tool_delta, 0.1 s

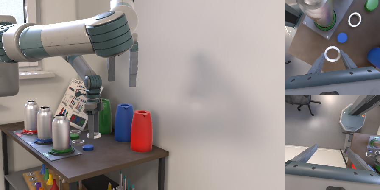R -70 181 1211, 0 100 0, -58 0 82, 128. L -231 517 1662, 1 100 0, 19 -1 98, 65. Base. Camera 626, 0 19 98, 100 -2 0

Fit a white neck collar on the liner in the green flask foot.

R500500500 L509500434500501500490 B500500500
